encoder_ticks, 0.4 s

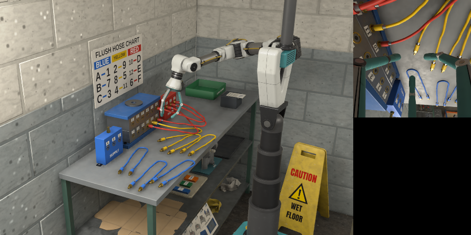R joints 77 30 -92 104 74 -66 -74, 586 39 147, 12 31 -94, -87 49 5, 58, tips 0 -35 200, 31 18 200, -31 18 200. Torso joints 498. Base. Camera -649 1847 1027, 50 -78 -38, -84 -54 1
2925,2385,1004,3232,2893,1301,1205,58,0,-35,200,31,18,200,-31,18,200,498,0,0,2048

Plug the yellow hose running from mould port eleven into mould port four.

2869,2358,958,3177,2872,1383,1025,59,0,-35,200,31,18,200,-31,17,200,498,0,0,2048
